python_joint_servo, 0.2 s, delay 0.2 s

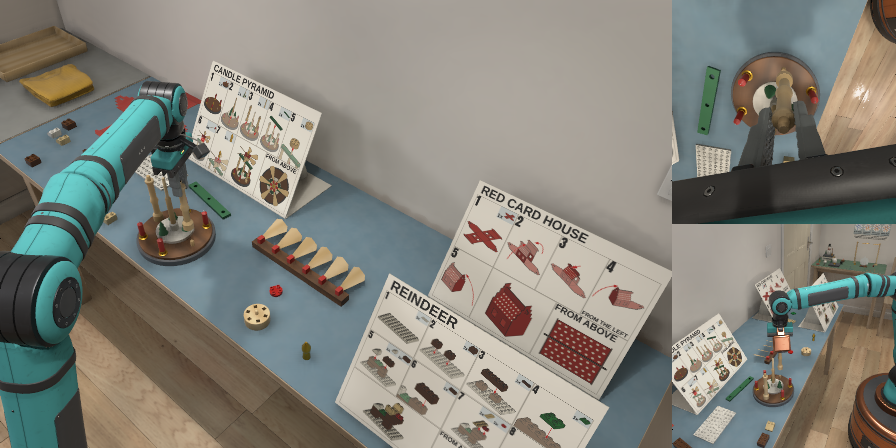R joints -17 14 84 0 82 -82, 764 222 212, 0 0 -100, -99 -16 0, 21. Base. Camera -66 -524 1081, 68 29 -68, 40 -91 1
arm.servo_j([-0.305, 0.238, 1.465, 0.001, 1.433, -1.423])
arm.gripper.move(0.021)
base.move(0.000, 0.000, 0.000)

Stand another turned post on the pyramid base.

arm.servo_j([-0.305, 0.242, 1.526, -0.001, 1.362, -1.423])
arm.gripper.move(0.000)
